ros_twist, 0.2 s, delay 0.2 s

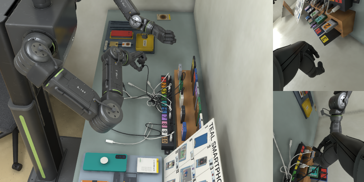R 411 114 147, 64 0 -77, 19 97 16, 0, tips 15 31 90, 15 48 91, 5 37 54, -9 35 49, -18 35 44. L 548 294 191, 96 23 -14, -23 97 0, 6, tips 14 -26 90, 15 -53 92, 5 -37 62, -9 -34 55, -18 -32 50. Base. Camera 492 -991 1109, -7 70 -71, 99 11 0

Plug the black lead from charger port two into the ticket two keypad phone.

right_twist: {linear: {x: 0.116, y: 0.070, z: 0.042}, angular: {x: -0.22, y: -0.63, z: 0.26}}
right_gripper: {position: 0.000}
right_thumb: {thumb_x: 0.000, thumb_y: 0.000, thumb_z: 0.000}
right_index: {index_x: 0.000, index_y: 0.000, index_z: 0.000}
right_middle: {middle_x: 0.000, middle_y: 0.000, middle_z: 0.000}
right_ring: {ring_x: 0.000, ring_y: 0.000, ring_z: 0.000}
right_little: {little_x: 0.000, little_y: 0.000, little_z: 0.000}
left_twist: {linear: {x: 0.000, y: 0.000, z: 0.000}, angular: {x: 0.00, y: 0.00, z: 0.00}}
left_gripper: {position: 0.006}
left_thumb: {thumb_x: 0.000, thumb_y: 0.000, thumb_z: 0.000}
left_index: {index_x: 0.000, index_y: 0.000, index_z: 0.000}
left_middle: {middle_x: 0.000, middle_y: 0.000, middle_z: 0.000}
left_ring: {ring_x: 0.000, ring_y: 0.000, ring_z: 0.000}
left_little: {little_x: 0.000, little_y: 0.000, little_z: 0.000}
cmd_vel: {linear: {x: 0.000, y: 0.000}, angular: {z: 0.00}}
